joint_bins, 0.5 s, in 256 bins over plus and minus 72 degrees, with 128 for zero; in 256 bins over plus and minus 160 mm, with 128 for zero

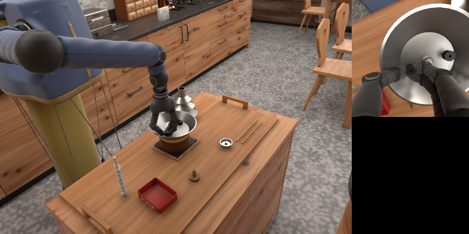R joints 102 22 -112 109 -70 4 119, 693 -21 132, 1 0 -100, 55 84 1, 13, tips 0 -22 176, 15 14 178, -15 14 178. Torso joints 717. Base. Camera 1296 -821 863, -47 69 -55, 85 51 -8

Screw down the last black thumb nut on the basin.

126 129 132 128 125 127 197 0 128 123 129 128 133 129 128 132 129 128 128 128 128
